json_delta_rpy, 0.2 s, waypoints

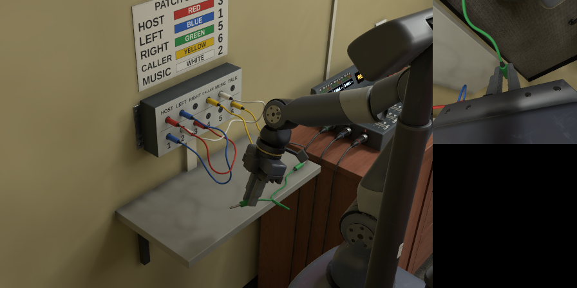R 309 130 129, 7 36 -93, -95 30 4, 13. Camera -412 912 953, 62 -58 -53, -68 -73 0

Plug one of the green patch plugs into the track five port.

{"arm": {"position": {"x": 13.7, "y": -50.3, "z": 44.8}, "rotation": {"roll": 1.4, "pitch": 5.1, "yaw": -8.5}, "grip": 0.00}}
